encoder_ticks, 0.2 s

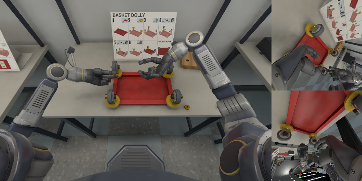R joints 36 59 -58 79 107 -95 141, 478 -26 210, -2 100 0, -42 -1 -91, 29, tips 15 25 125, 24 69 125, 6 69 125, -10 40 66, -22 39 60. L joints 70 49 -79 102 93 -65 94, 474 104 172, 3 -100 0, -50 -2 87, 29, tips 16 -25 124, 24 -69 126, 7 -69 126, -10 -40 66, -21 -39 59. Torso joints 550. Base. Head 0 57. Camera 103 0 598, 54 0 -84, 0 -100 0
2454,2716,1388,2944,3266,972,3653,29,15,25,125,24,69,125,6,69,125,-10,40,66,-22,39,60,2847,2604,1148,3204,3107,1310,3118,29,16,-25,124,24,-69,126,7,-69,126,-10,-40,66,-21,-39,59,550,0,0,2048,2049,2698

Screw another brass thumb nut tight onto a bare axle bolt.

2455,2715,1388,2947,3266,972,3654,30,14,24,125,24,69,126,6,70,125,-10,40,65,-21,39,59,2849,2604,1147,3206,3107,1310,3118,29,16,-25,125,24,-69,126,7,-69,126,-10,-41,66,-21,-39,59,550,38,-42,2048,2049,2698
